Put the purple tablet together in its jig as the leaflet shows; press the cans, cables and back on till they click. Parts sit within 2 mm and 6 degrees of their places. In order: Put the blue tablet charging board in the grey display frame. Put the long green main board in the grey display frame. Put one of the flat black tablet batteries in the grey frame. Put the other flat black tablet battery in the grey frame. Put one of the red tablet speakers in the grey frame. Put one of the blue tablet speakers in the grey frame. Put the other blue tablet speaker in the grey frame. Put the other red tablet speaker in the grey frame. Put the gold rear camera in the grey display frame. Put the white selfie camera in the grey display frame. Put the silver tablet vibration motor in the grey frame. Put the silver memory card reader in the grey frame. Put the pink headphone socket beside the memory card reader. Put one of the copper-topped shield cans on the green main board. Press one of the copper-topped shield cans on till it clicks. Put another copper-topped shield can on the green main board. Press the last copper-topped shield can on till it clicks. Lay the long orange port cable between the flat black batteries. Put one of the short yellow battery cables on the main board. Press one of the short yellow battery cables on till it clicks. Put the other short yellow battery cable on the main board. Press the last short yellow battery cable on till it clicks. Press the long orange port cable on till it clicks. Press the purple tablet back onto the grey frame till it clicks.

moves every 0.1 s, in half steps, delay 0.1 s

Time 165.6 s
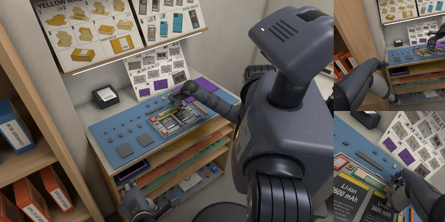C541 R504696485500600500446500584007t518531606i518561608m506545563r490543556l478542551e587681441 L475665340516583553571527436096t515512623i521394624m504394625r487393622l472396602e539674259

Rm500499503r500499502l500499502
Rm500499507r500499503
Rm500498507r500499507l501498505
Rt500501500m500500506r500499506l501497504
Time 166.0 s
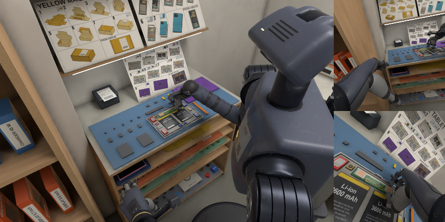C541 R504696485500600500446500584010t518529606i518564608m506544568r490541558l478541553e587681441 L475665340516583553571527436096t515512623i521394624m504394625r487393622l472396602e539674259

Rm500500504l501498505
Rm500500503r500500502l500499504
Rm500500502r500500502
R500494500r500500502
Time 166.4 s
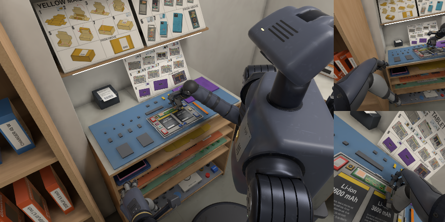C541 R504696485500600500446500584009t518529607i518564608m506543573r490540564l478539559e587681441 L475665340516583553571527436096t515512623i521394624m504394625r487393622l472396602e539674259

R500490500
R502492502
R504496502
hold
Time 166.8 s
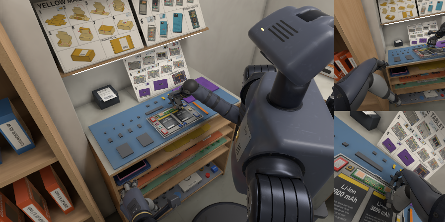C541 R504695485500600500447500584009t518530606i518564608m506543574r490540566l478539559e586681442 L475665340516583553571527436096t515512623i521394624m504394625r487393622l472396602e539674259

hold
Rt500504500i500496500
Rt500505500i500495500
Ri500495500
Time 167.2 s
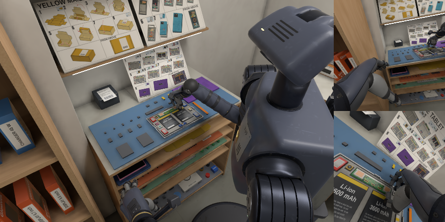C541 R504694485500600500446500584005t518532607i518562608m506543574r490540566l478539559e587681442 L475665340516583553571527436096t515512623i521394624m504394625r487393622l472396602e539674259

Ri501495500
Ri501495500
Rt500501500i501495500
Rt499502500i500495500
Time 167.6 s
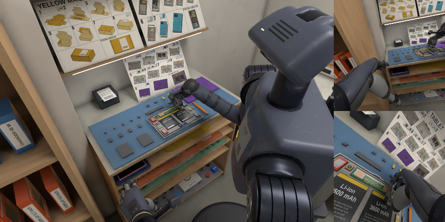C541 R504694485500600500446500584000t518535607i519556608m506543574r490540566l478539559e587681442 L475665340516583553571527436096t515512623i521394624m504394625r487393622l472396602e539674259

Rt500503500i500495500
Rt500503500
Rt500503500
Rt500504500
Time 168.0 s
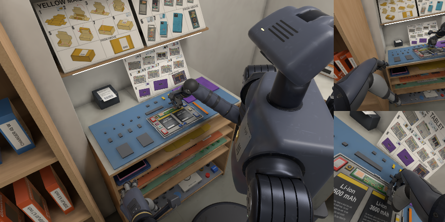C541 R504694485500600500446500584000t518538607i519552608m506543574r490540566l478539559e587681442 L475665340516583553571527436096t515512623i521394624m504394625r487393622l472396602e539674259

R500504500t500505499
R500508500t500501499i500499499
R500512500t501502498i501497498m500500499r500500499l501500499
R500514500m500500497r500500498l501501498
